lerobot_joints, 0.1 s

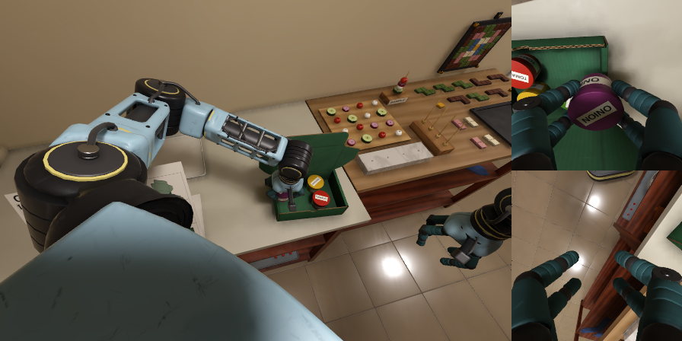R joints 86 41 -104 92 -94 74 150, 498 -182 207, -1 0 -100, 15 99 0, 39, tips 18 -27 131, 19 28 132, -19 28 131, -19 -27 131. L joints 60 50 -92 111 53 -78 22, 413 203 127, 12 13 -98, -70 71 1, 32, tips 19 23 130, 19 -25 131, -19 -28 131, -19 26 131. Torso joints 912. Base. Head 41 56. Camera 109 47 740, 42 37 -83, 66 -75 0
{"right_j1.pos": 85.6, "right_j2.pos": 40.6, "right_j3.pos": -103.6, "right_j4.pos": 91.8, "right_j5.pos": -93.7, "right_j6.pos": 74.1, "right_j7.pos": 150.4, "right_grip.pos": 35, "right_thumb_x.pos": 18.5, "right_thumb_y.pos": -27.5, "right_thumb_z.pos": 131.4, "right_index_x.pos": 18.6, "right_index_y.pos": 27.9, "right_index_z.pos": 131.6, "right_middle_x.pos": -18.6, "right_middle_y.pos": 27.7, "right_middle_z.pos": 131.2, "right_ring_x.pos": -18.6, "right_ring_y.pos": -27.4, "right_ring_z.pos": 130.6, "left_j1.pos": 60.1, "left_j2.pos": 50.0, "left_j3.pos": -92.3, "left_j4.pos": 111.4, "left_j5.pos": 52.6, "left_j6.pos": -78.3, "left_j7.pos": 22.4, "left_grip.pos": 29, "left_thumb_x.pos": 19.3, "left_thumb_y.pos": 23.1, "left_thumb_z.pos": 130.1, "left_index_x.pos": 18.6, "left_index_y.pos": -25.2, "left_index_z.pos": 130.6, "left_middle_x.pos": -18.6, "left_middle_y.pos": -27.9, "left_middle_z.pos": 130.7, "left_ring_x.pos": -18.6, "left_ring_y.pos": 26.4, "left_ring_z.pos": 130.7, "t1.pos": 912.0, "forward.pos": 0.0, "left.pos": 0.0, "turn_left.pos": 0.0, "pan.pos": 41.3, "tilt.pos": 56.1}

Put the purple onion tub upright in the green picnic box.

{"right_j1.pos": 85.7, "right_j2.pos": 40.7, "right_j3.pos": -103.6, "right_j4.pos": 91.9, "right_j5.pos": -93.7, "right_j6.pos": 74.1, "right_j7.pos": 150.5, "right_grip.pos": 35, "right_thumb_x.pos": 18.5, "right_thumb_y.pos": -27.4, "right_thumb_z.pos": 131.4, "right_index_x.pos": 18.6, "right_index_y.pos": 28.0, "right_index_z.pos": 131.6, "right_middle_x.pos": -18.6, "right_middle_y.pos": 27.8, "right_middle_z.pos": 131.1, "right_ring_x.pos": -18.6, "right_ring_y.pos": -28.4, "right_ring_z.pos": 130.2, "left_j1.pos": 60.1, "left_j2.pos": 39.9, "left_j3.pos": -91.5, "left_j4.pos": 99.3, "left_j5.pos": 53.2, "left_j6.pos": -77.1, "left_j7.pos": 19.9, "left_grip.pos": 15, "left_thumb_x.pos": 18.8, "left_thumb_y.pos": 9.2, "left_thumb_z.pos": 126.0, "left_index_x.pos": 18.6, "left_index_y.pos": -2.0, "left_index_z.pos": 122.3, "left_middle_x.pos": -18.6, "left_middle_y.pos": -3.6, "left_middle_z.pos": 123.2, "left_ring_x.pos": -18.6, "left_ring_y.pos": 1.8, "left_ring_z.pos": 121.7, "t1.pos": 911.9, "forward.pos": 0.0, "left.pos": 0.1, "turn_left.pos": 0.0, "pan.pos": 41.2, "tilt.pos": 56.1}
